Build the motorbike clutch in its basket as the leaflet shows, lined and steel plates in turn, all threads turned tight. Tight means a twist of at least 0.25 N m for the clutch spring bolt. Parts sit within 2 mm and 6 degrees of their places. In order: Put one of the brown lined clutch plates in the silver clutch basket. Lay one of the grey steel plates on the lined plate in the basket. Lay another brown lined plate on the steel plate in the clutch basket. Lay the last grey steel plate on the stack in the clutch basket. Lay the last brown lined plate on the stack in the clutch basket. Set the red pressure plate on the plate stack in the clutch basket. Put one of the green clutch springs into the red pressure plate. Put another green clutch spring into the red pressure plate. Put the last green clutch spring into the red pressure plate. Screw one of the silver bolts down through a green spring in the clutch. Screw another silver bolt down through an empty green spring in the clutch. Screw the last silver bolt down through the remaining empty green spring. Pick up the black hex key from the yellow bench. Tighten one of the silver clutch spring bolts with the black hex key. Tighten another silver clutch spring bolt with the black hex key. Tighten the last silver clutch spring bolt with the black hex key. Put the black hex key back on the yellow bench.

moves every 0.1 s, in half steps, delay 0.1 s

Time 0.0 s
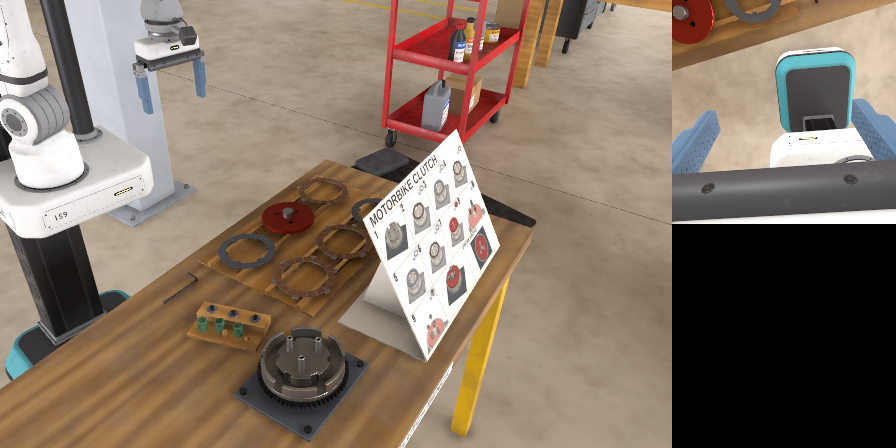C535 R423614515501600499431500428110e337534546

hold
B503500500
B512500500
B523500500
B533500500
B541500500
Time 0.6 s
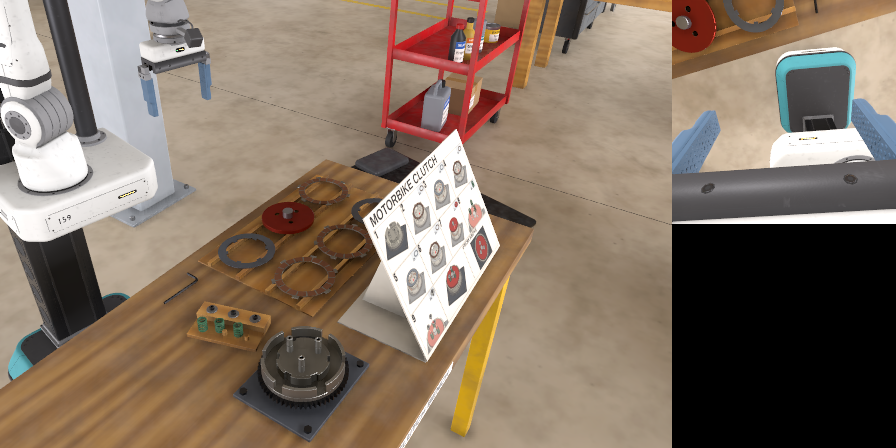C535 R429614509501600499431500428110e343534539

B545500500
B546500500
B544500500
B538500500
B529500500
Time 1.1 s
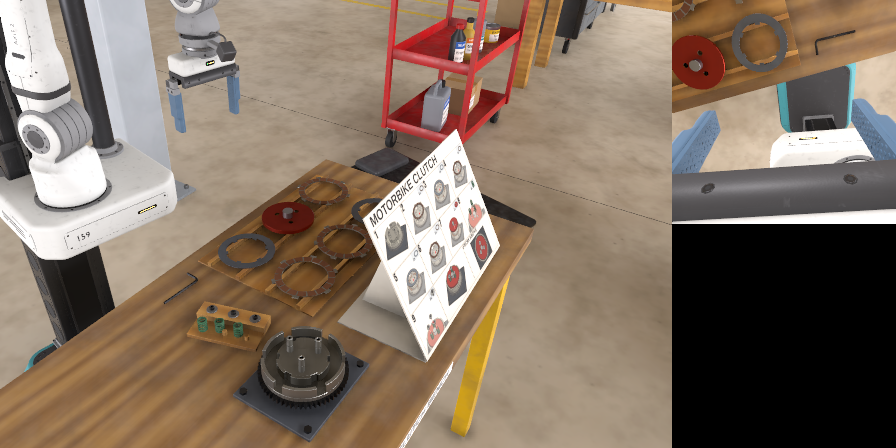C535 R446614494500600499431500428110e359534524

B517500500
hold
hold
hold
hold
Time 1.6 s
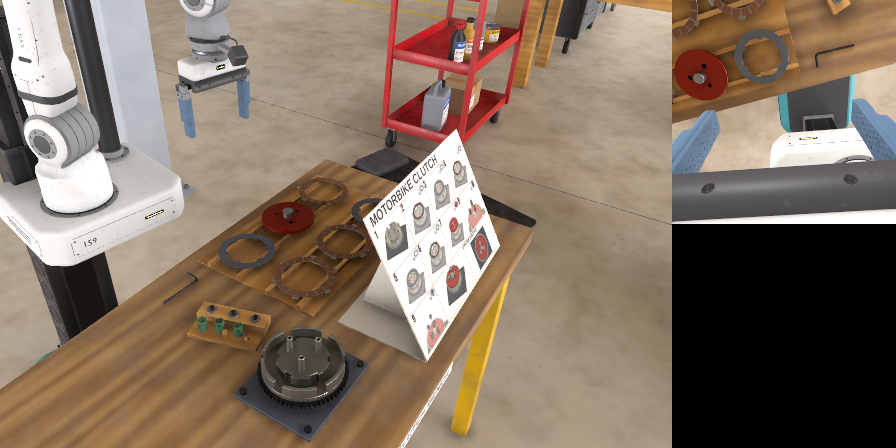C535 R448614491501600499431500428110e362534521

hold
hold
R526500495500490500460
R555500488500480500500
R588508480500468500500
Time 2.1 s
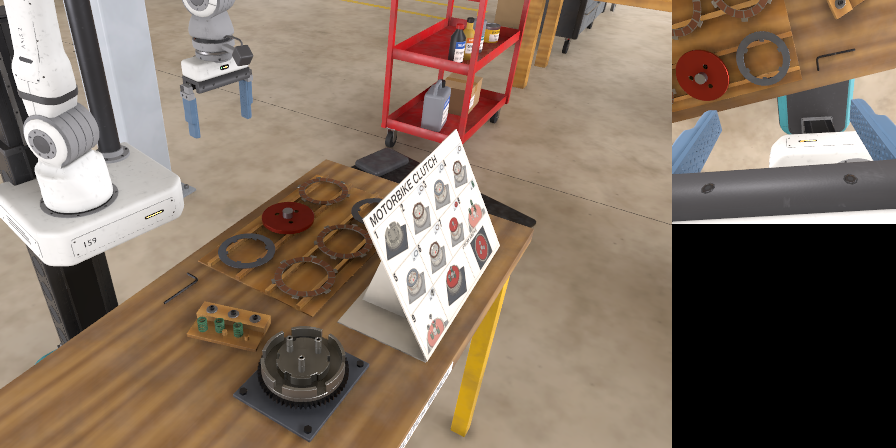C535 R454614490501600499436500423099e367535519

R607518477500460500500
R611542477502458501500
R602570477502462501500
R581596482500470500500
R562610487498476499500
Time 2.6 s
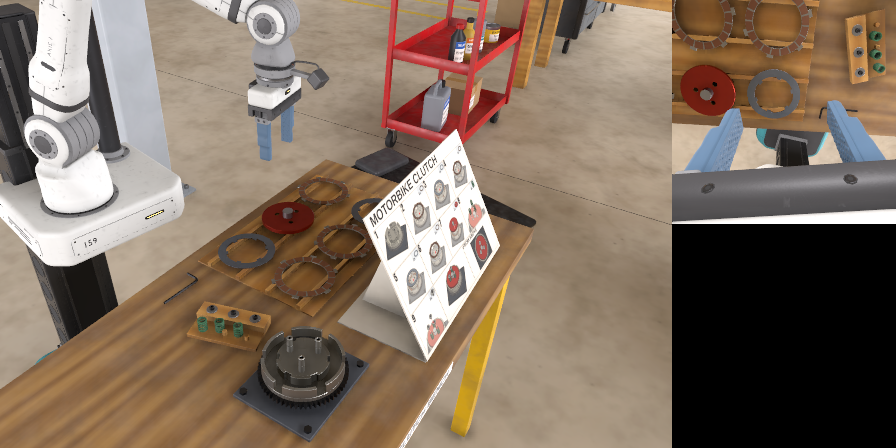C535 R479627484499600500464500407070e395541511

R544620492499482497500
R533626494501488498500
R519630495501492498500
R512630496500494500500
R505626498
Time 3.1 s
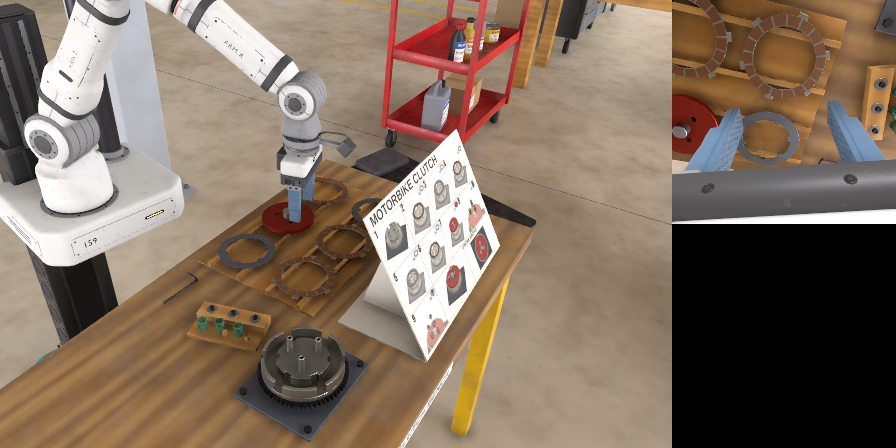C535 R488660482499600500475500403070e413551506

R503618499
R500592500
R500564500
R500532500
hold
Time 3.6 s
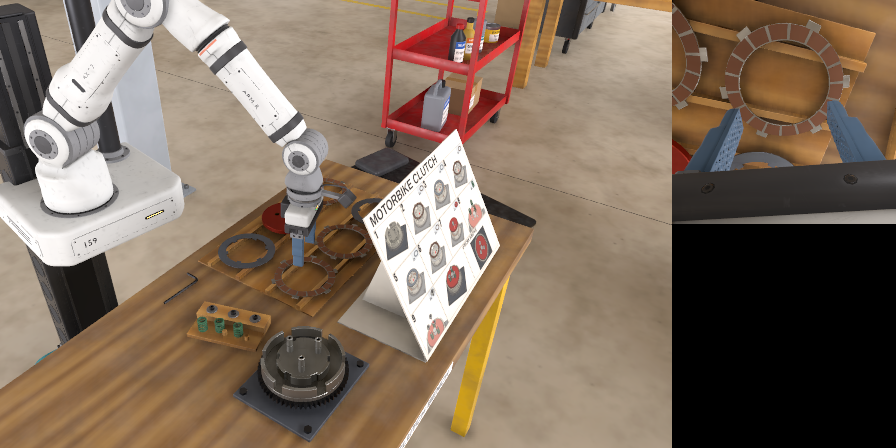C535 R488682482499600500475500403070e423560502

hold
hold
hold
R500522500
R500542500500498500500
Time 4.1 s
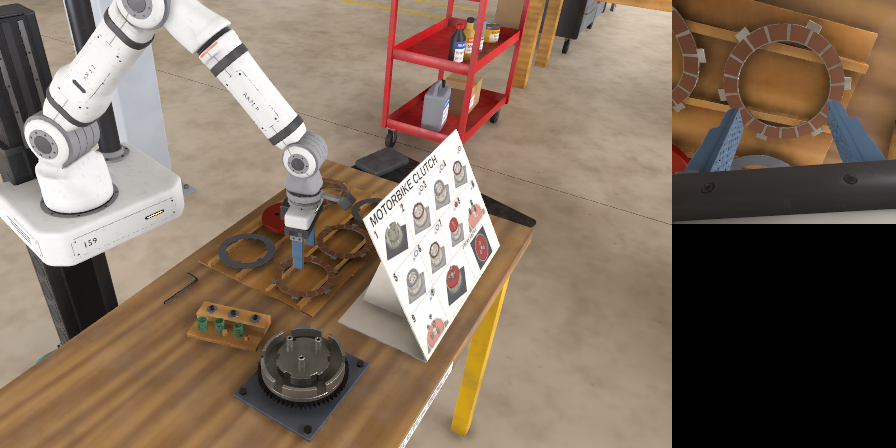C535 R488683482500600500475500403070e424560502

R501556498500498500500
R503556499
R500546500
R500530500
R500512500
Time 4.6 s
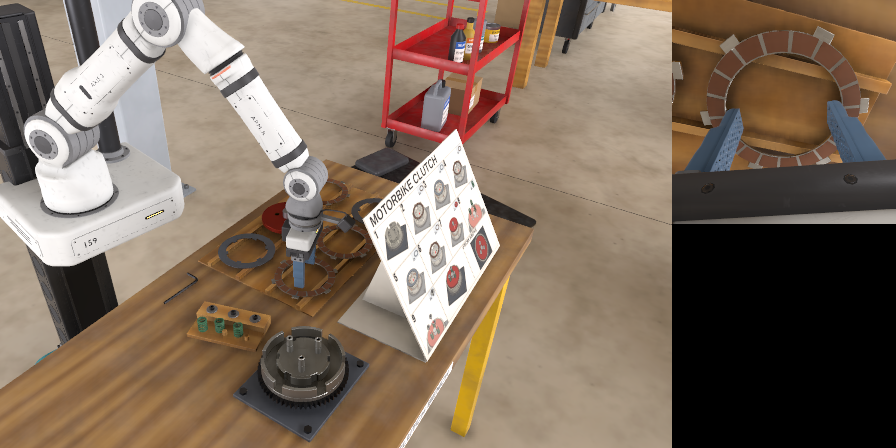C535 R489695482500600500476500403070e430567500

R500504500500500500511
hold
hold
hold
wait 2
R500472500
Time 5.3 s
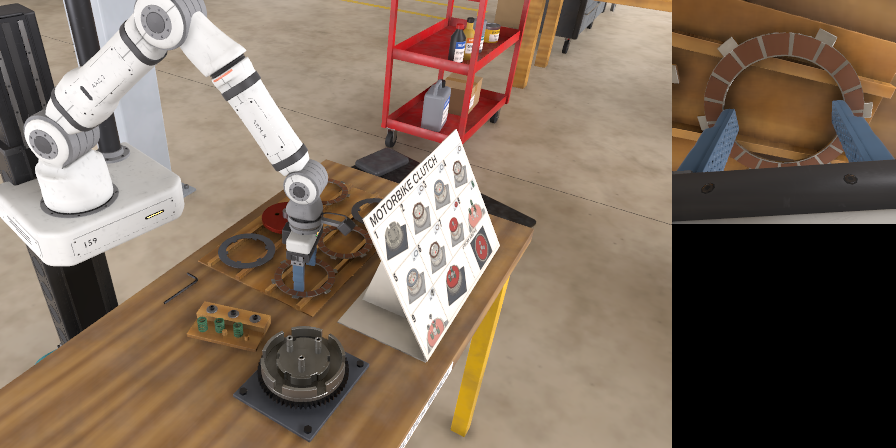C535 R489696482500600500476500403078e430567500

R498442499
R497408492
R495392481500502500500
R493390454500506500500
R487404427500510500500
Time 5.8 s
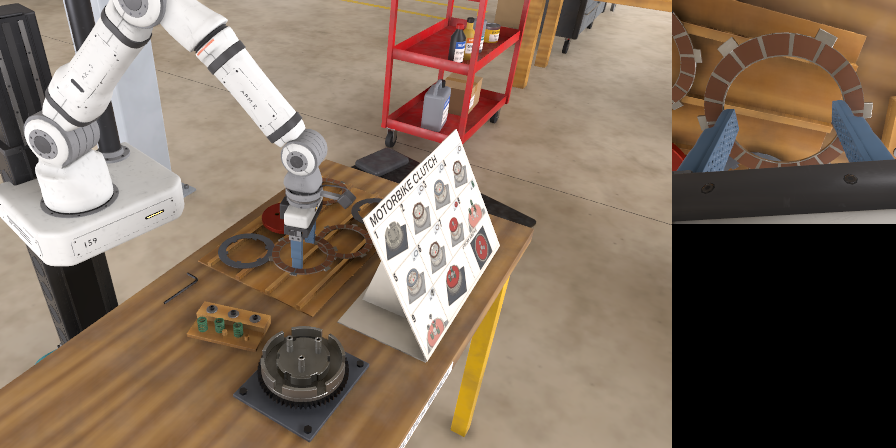C535 R488674477500600500474500403078e419557501

R483440400500514500500
R482472380500516500500
R491494371500518500500
R500498368500518500500
R514500372500518500500
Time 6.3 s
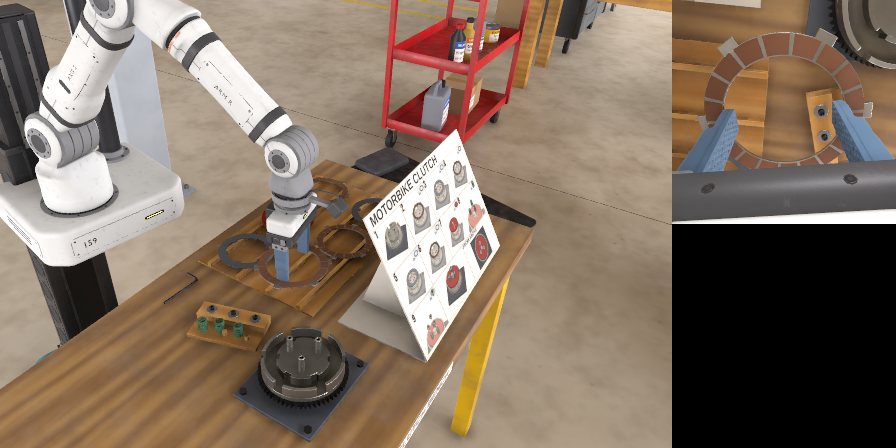C535 R484665447500600501461501408078e416559488

R526502374498518499500
R532506379497518501500
R533510388497516501500
R528520416498512499500
R519526449498508499500
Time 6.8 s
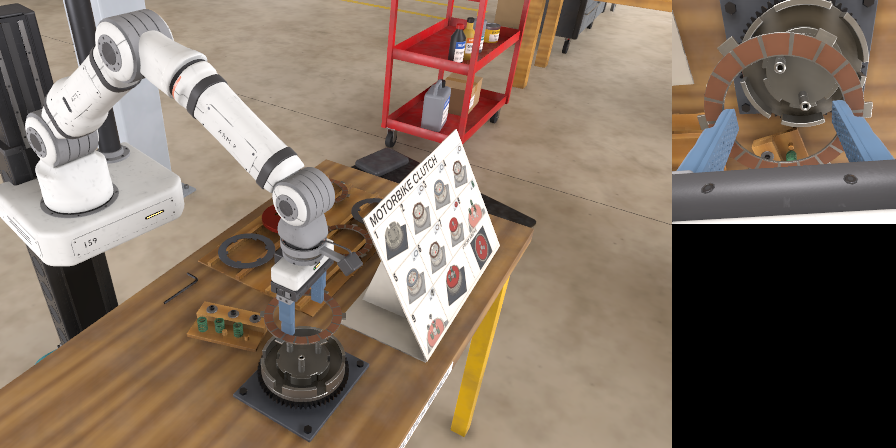C535 R491667417500600500448500415078e423576472

R509518478
hold
hold
hold
hold
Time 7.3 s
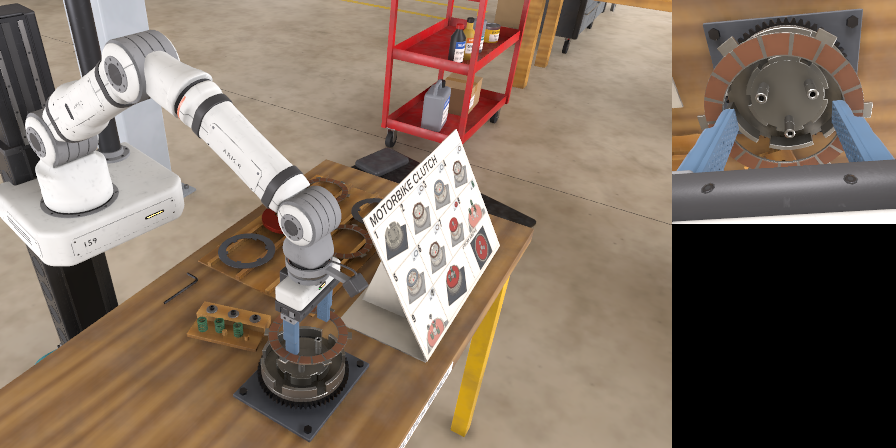C535 R492670415500600499446499416078e425579470

hold
R500498500
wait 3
R495518502
R488536502
R488542502
